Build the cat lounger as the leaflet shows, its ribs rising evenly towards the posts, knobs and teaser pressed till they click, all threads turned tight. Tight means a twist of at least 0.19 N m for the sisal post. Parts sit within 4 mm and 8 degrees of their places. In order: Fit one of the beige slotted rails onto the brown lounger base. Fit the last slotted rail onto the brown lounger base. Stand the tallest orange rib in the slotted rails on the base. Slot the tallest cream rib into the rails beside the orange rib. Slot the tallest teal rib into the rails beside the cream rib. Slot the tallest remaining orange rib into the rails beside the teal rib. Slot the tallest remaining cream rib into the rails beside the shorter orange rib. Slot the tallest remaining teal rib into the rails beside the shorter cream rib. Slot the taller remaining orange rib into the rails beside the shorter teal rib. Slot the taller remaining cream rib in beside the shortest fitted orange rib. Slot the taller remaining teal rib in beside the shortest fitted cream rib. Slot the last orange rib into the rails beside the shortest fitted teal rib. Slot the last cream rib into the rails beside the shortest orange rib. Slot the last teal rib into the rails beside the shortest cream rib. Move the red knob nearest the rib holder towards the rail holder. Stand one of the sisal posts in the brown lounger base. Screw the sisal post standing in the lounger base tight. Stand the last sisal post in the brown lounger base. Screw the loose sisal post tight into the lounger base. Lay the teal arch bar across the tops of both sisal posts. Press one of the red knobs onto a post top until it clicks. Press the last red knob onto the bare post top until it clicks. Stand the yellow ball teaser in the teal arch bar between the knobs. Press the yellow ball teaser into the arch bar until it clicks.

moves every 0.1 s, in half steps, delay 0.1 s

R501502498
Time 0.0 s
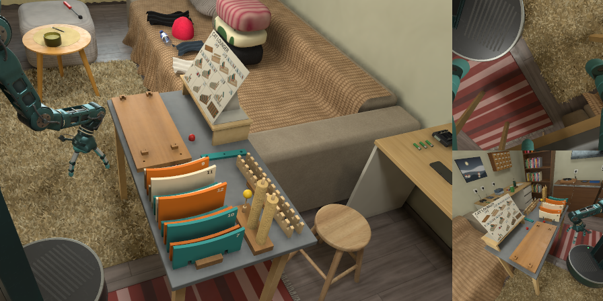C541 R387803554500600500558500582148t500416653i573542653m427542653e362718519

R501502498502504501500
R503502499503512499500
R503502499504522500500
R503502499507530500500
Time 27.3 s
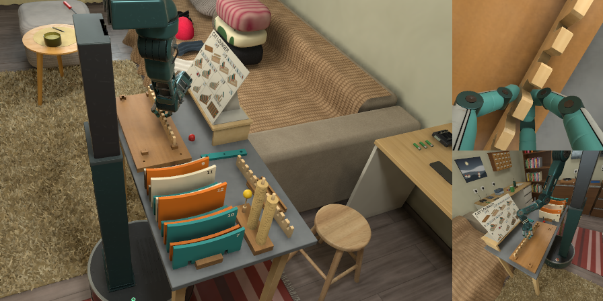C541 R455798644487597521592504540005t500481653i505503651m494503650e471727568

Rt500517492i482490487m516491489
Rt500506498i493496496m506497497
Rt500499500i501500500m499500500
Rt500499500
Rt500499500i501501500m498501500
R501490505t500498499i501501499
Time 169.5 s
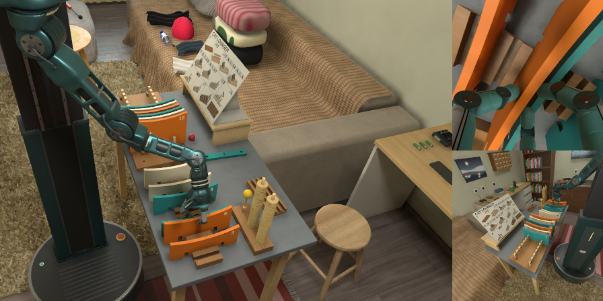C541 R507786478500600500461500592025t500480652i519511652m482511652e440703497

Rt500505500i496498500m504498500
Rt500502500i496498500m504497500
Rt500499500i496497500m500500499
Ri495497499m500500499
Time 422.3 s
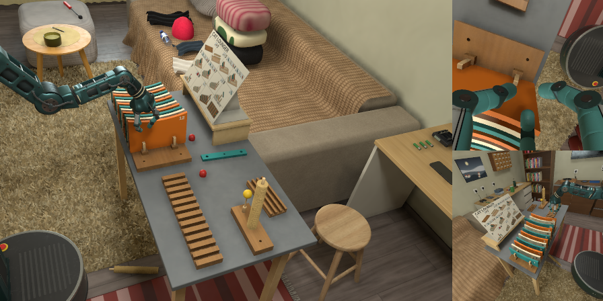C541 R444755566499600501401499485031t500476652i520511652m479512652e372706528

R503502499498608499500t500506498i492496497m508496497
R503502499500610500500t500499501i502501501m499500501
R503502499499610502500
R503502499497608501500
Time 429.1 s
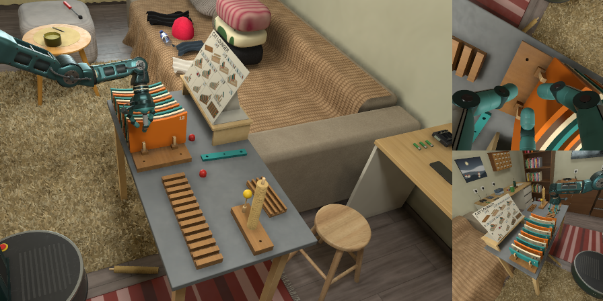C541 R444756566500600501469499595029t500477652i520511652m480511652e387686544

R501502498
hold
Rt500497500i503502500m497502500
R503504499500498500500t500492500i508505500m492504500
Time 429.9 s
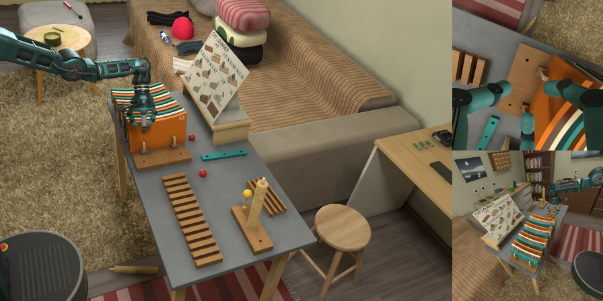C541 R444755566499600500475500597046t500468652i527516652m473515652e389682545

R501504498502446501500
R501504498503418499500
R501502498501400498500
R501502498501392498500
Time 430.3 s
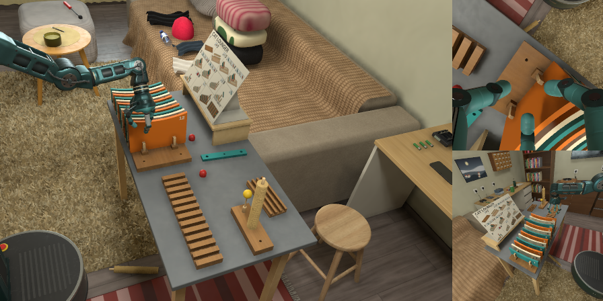C541 R444756566499600501444499583047t500468652i528516652m472516652e382692541

R502502497501392498500t500503500i498499500m502499500
R502504497501392498500t500505500i496498500m504498500
R502504497501392498500i496498500m504498500
R502502497501406498500t500505500i496498500m504498500
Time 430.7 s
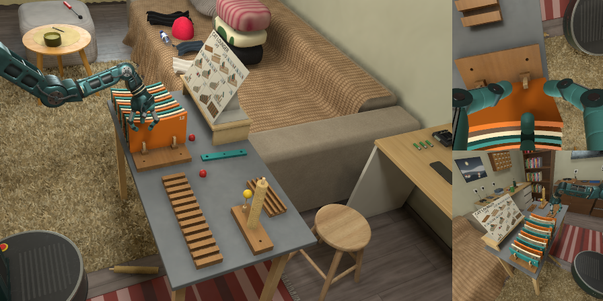C541 R444755566499600500402499520043t500471652i526515652m474515652e373703532

R502502497503430499500t500504500i496498500m504498500
R501504498502484501500t500503499i496498499m504498499
R501504498500538500500t500510496i487493494m513493494
R500504500499580502500t500501499i498499499m502499499
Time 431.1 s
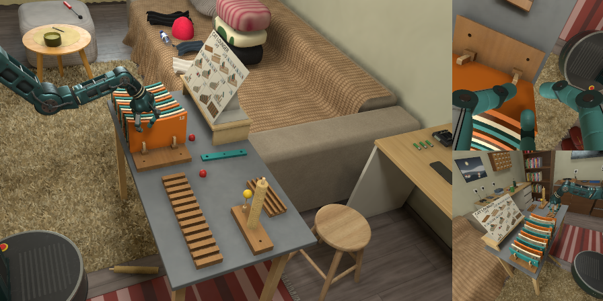C541 R444755566499600501403499474032t500476652i522512652m479512652e371706527

R503502499499600502500t500506498i493496497m507496497
R503502499499608502500t500495502i505503503m495503503
R503502499498610499500t500501500i498499500m502499500
R503502499498610499500t500496502i505503503m495503503
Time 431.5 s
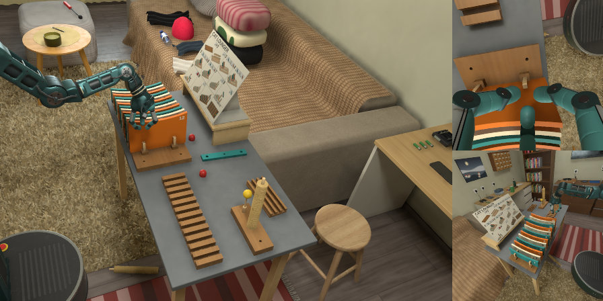C541 R444756566498600501407498538019t500481650i515509650m485509650e375702534

R503502499497608501500
R503500499499594502500
R503500499499576502500
R504502498499544502500
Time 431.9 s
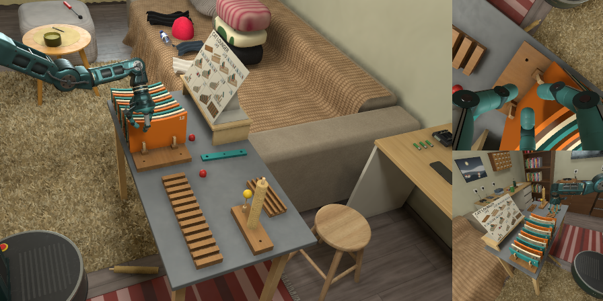C541 R444756566499600501457499590028t500477652i520511652m481511652e385689543

hold
R501502498500502500500
hold
hold
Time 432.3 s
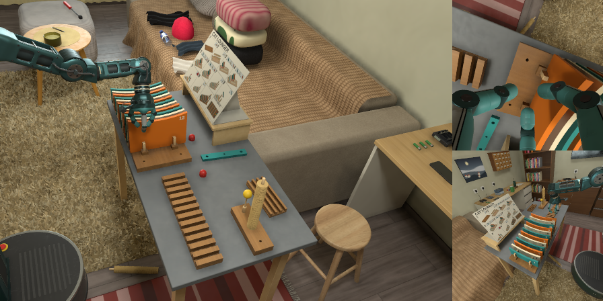C541 R444755566499600500476499597029t500477652i520512653m480511653e389682545

Rt500497500i503502500m497502500
R503504499500498500500t500491500i507504500m492504500
Rt500491500i507504500
R501504498500494500500m495503500
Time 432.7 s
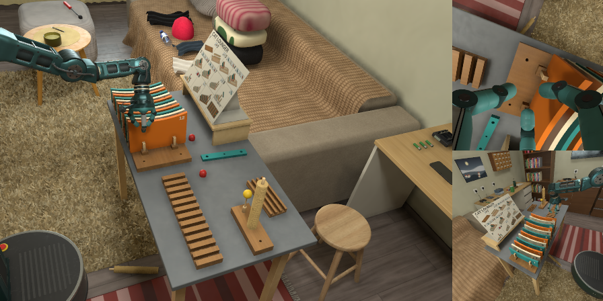C541 R444755566499600500476499597036t500473652i523513653m477513653e389683545

R501502498500472500500
R503502499500446500500
R501504498502418501500
R501504498503400499500
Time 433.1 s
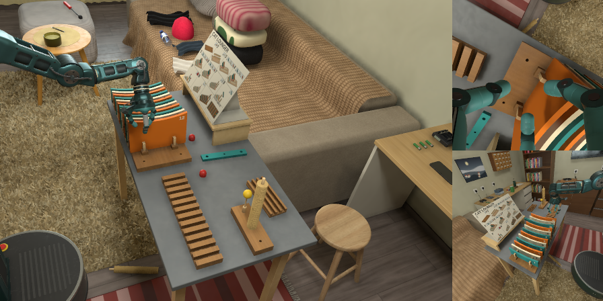C541 R444755566499600500457499590047t500468652i527516653m472516653e385688543

R499504497501392498500
R502502497501392498500t500502500i497498500m503498500
R502502497501392498500t500504500i495497500m505497500
R502502497501392498500t500504500
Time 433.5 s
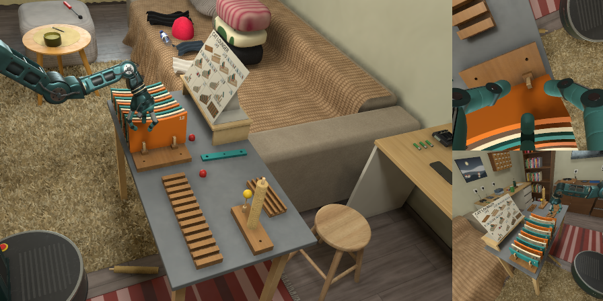C541 R444755566499600500408499538046t500468652i527516653m473516653e375701534

R502502497501406498500t500504500i495497500m505497500
R504502498501430498500t500504500
R502504497502484501500t500504501
R501504498502538501500t500502500i496498499m503498499
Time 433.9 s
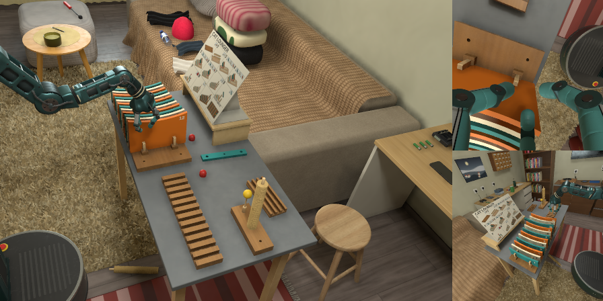C541 R444755566500600500403500474034t500473652i521512653m479512653e371706528

R500504500499580502500t500506498i491495496m510494496
R502502501499600502500t500501500i501500500m501500500
R503502499497608501500m497502501
R503502499498610499500m495503502
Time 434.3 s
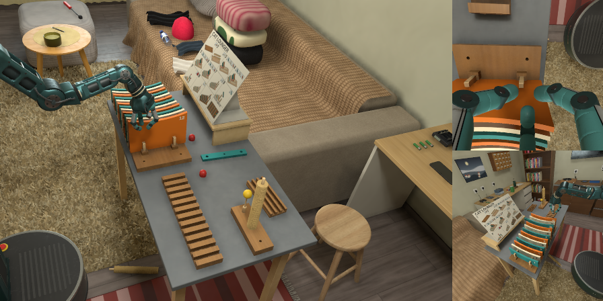C541 R444756566498600501402498519021t500478651i516509651m485509651e373704532

R503502499498610499500
R503502499499608502500
R503500499499594502500
R504500498497576501500
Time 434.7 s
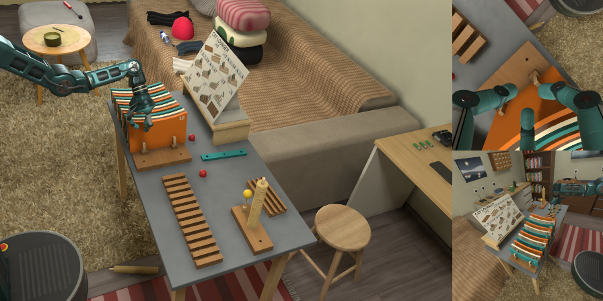C541 R444756566499600501443499582030t500477653i520512652m480511652e382693541

R502502497497544501500
R501502498500518500500
hold
R501502498
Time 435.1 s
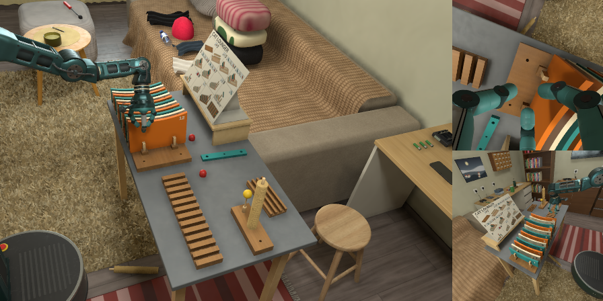C541 R444755566500600500476500597030t500477653i520512652m480512653e389683545

Rt500497500i502501500m497501500
R503502499500498500500t500492500i507504500m493504500
R503504499500496500500t500492500i507504500m492504500
hold
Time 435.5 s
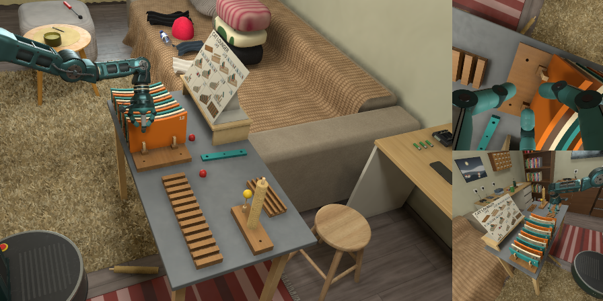C541 R444755566500600500476500597036t500473653i522513652m478513653e388683545

R503502499500494500500
R503502499500474500500
R501504498502446501500
R501504498502418501500
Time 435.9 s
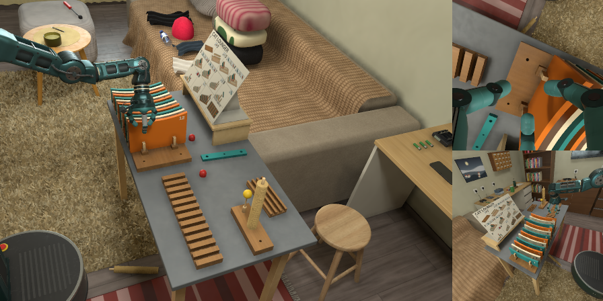C541 R444755566500600500468500595047t500468653i527516652m472516653e387685544

R501502498501400498500
R501502498501394498500
R500504496501392498500t500503500i498499500m503498500
R502504497501390498500t500505500i496497500m505497500
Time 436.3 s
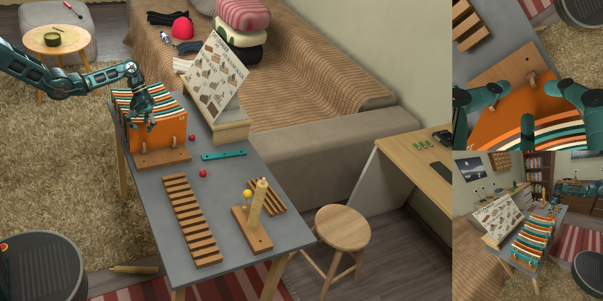C541 R444755566499600501417499556047t500468653i528516652m472516653e377699537

R502504497501392498500t500505500
R502502497501406498500t500505500i496497500m505497500
R502502497500430500500t500501500i499499500m501499500
R501502498502484501500t500507498i491495497m509495497
